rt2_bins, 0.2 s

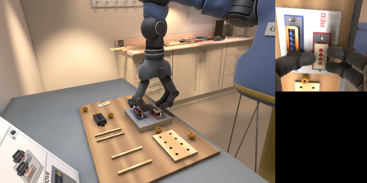R 523 -155 47, 0 0 -100, -100 -7 0, 17, tips 0 -21 159, 15 19 160, -15 19 160. Camera 749 333 319, -30 -89 -36, -94 34 -6

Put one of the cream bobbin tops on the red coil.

0 128 127 127 128 128 128 251 128 128 128 128 128 128 128 128 128
